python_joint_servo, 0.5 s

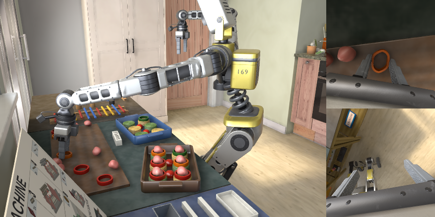R joints -10 128 28 110 -50 90 -147, 349 -307 311, 0 0 -100, 0 -100 0, 110. L joints 76 58 -85 33 -88 70 -1, 501 619 31, 16 7 -99, 42 -91 0, 43. Torso joints 351. Base. Camera -219 1364 502, 37 -88 -30, -92 -38 -2
right.servo_j([-0.171, 2.227, 0.492, 1.927, -0.876, 1.566, -2.563])
right.gripper.move(0.110)
left.servo_j([1.331, 1.007, -1.485, 0.570, -1.538, 1.228, -0.012])
left.gripper.move(0.043)
torso.move(0.351)
base.move(0.000, 0.000, 0.000)

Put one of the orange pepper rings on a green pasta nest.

left.servo_j([1.486, 1.257, -1.582, 1.166, -1.644, 1.317, 0.481])
left.gripper.move(0.042)
